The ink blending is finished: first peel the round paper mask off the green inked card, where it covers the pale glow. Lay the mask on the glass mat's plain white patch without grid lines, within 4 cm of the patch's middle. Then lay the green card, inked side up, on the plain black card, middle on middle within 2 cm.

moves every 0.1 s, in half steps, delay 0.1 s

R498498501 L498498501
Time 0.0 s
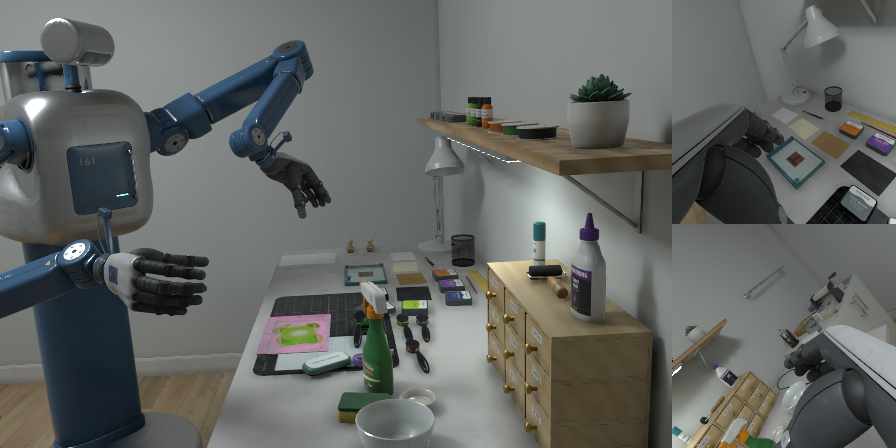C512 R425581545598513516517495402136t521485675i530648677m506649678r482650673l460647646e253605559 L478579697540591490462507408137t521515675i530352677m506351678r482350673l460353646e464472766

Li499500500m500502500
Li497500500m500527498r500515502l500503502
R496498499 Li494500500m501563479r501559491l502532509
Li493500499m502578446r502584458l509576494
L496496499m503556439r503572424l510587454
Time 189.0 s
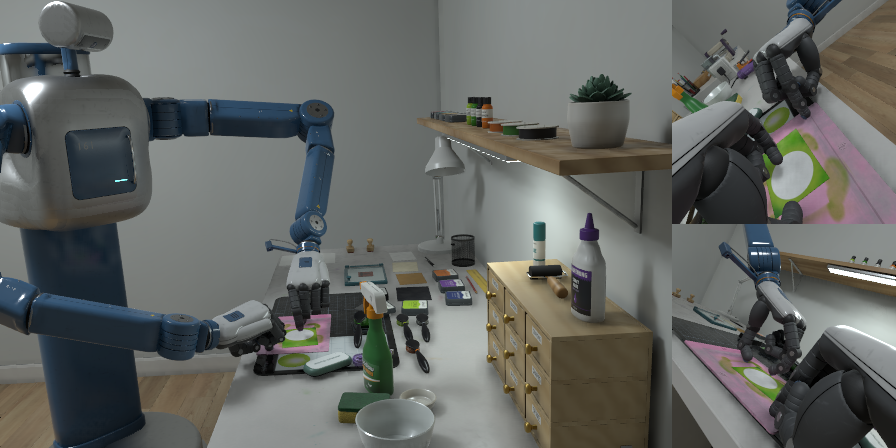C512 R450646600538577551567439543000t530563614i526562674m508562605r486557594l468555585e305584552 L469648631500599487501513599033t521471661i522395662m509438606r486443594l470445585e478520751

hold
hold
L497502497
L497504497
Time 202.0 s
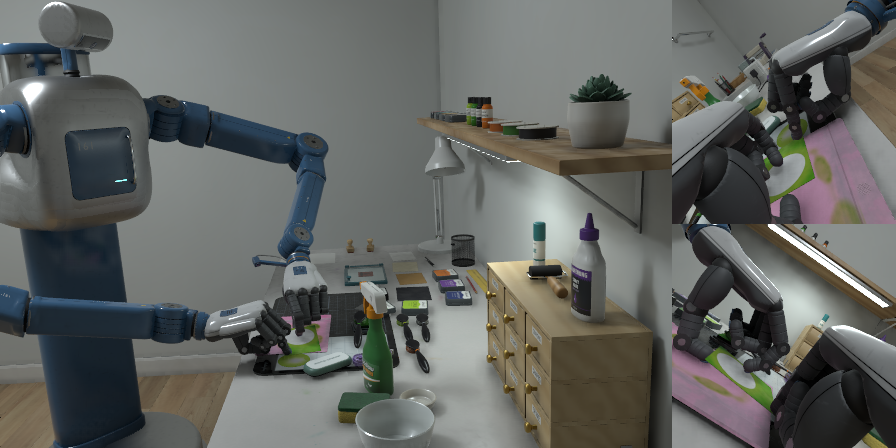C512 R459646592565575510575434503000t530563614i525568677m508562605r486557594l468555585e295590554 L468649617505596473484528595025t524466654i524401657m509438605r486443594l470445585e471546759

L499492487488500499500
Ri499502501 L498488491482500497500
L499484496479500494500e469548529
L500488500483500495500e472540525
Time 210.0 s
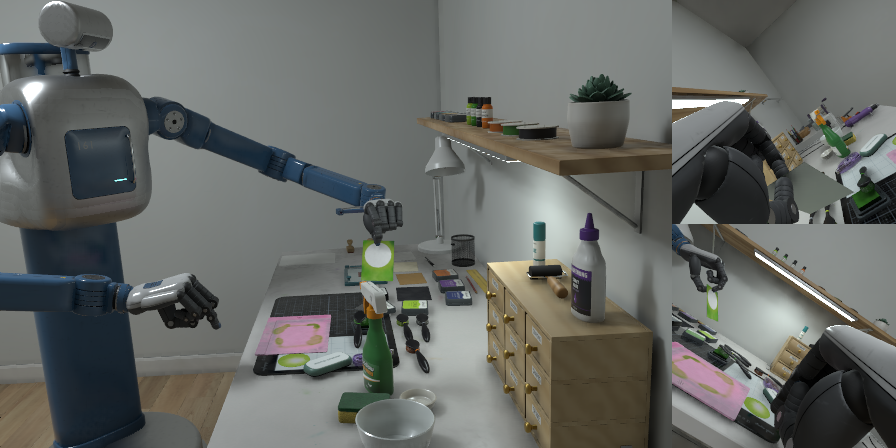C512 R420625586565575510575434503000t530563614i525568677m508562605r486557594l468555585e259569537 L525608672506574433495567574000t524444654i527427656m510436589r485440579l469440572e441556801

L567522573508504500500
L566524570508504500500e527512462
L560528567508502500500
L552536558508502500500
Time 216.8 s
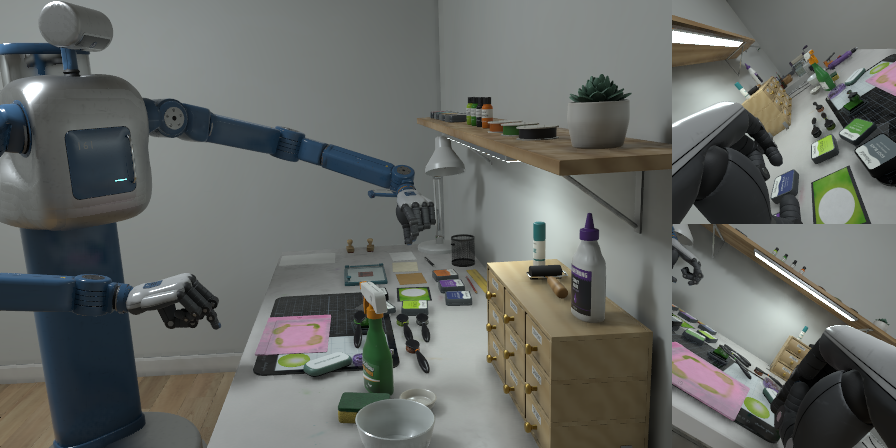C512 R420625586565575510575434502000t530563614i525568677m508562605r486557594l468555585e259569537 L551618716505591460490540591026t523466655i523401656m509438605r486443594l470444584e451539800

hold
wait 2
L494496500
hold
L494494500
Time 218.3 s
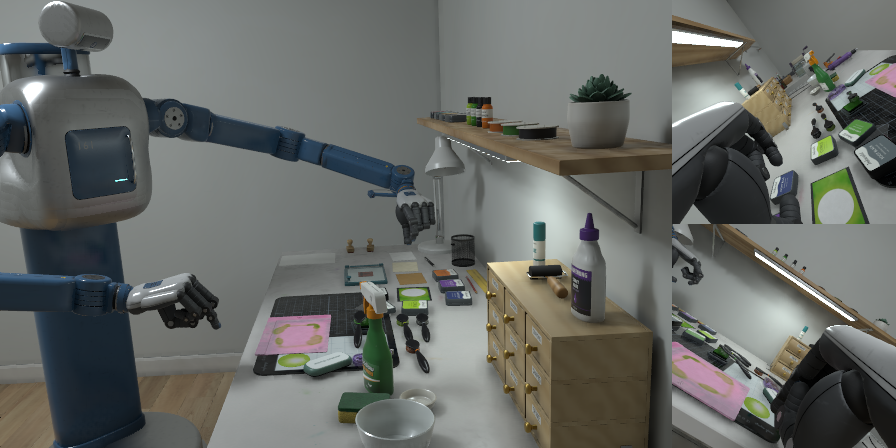C512 R420625586565575510575434502000t530563614i525568677m508562605r486557594l468555585e259569537 L551618716505591460490541591026t523466655i523401656m509438605r486443594l470444584e450539800

done
